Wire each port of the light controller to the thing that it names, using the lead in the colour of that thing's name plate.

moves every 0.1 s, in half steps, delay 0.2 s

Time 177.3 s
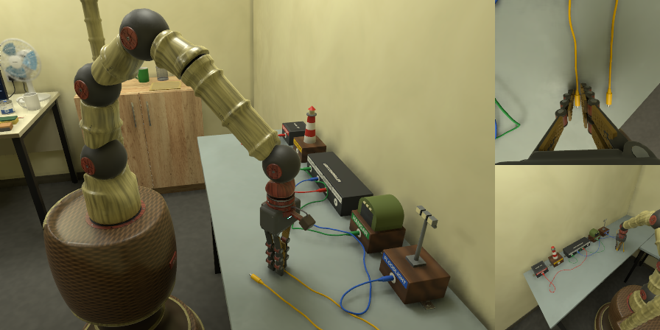C527 R520658422500600500429500429013e444525460

R499498502
R499500502
hold
R498502499
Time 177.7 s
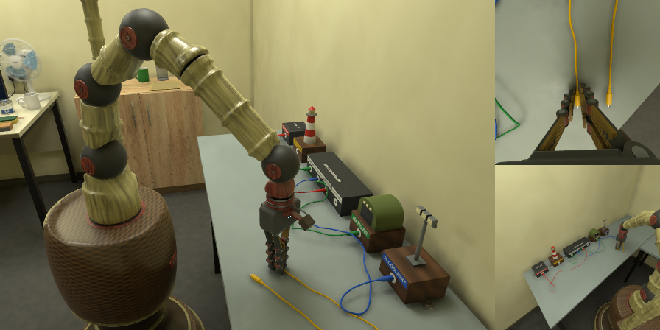C527 R520658422500600500429501429011e444525461

R498500499
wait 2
R499486502
R499472504498502499500
R500454513497510495500
R502444521496518486500
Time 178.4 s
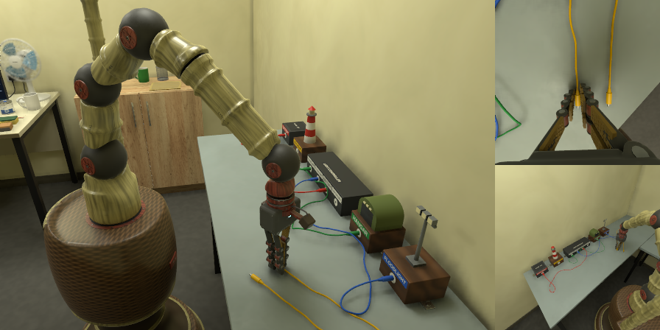C527 R520657422500600500429501429011e444525461

R503446530492528477500
R503456537493536469500
R507468540496540465500
R508474542500542465500
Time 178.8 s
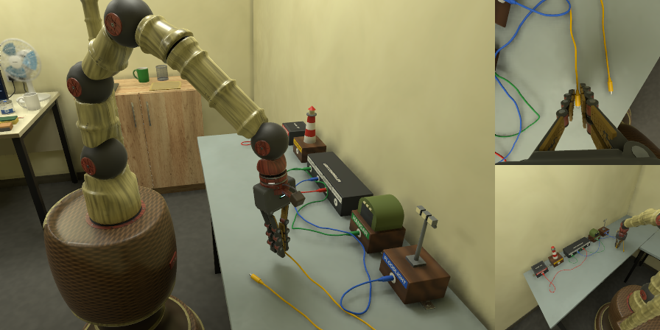C527 R521647426510599496421505439011e435519467

R509480545506544466500
R508482549511544472500
R512484550517544478500
R514488550523546486500
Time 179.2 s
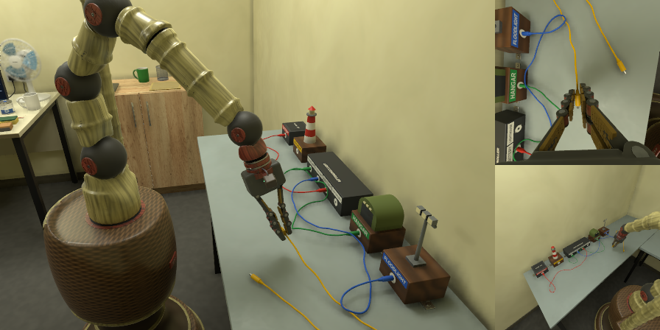C527 R523642436534593487409530472011e421514475

R514492550526546489500
R514492550526546491500
R511494552525546493500
R513496552527544494500
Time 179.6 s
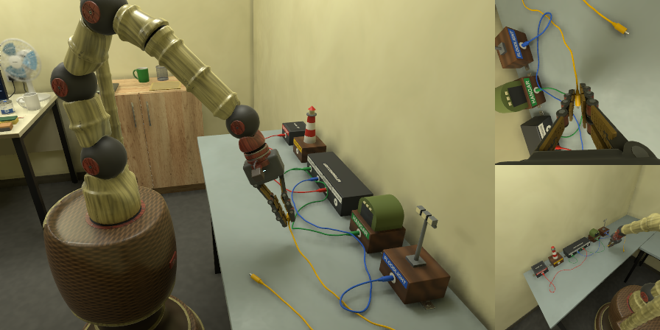C527 R527640448539591488409541510011e418513479

R513498552527544494500
R514500550527546494500
R514502548526544496500
R513504546523542499500
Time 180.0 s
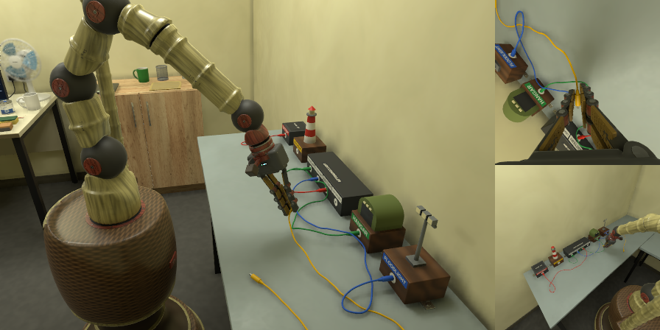C527 R530640459540591491421539547011e418513481

R512506541518538503500
R512506535513536506500
R513508533509534511500
R515510534505534516500
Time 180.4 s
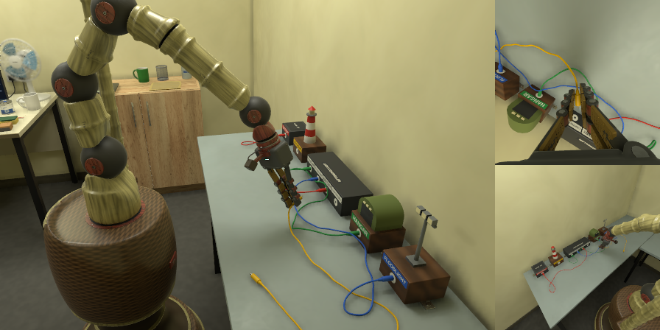C527 R533641469537593492440530574011e422514483

R517514532500538519500
R520516531498540520500
R522524532494540519500
R524530530493536517500
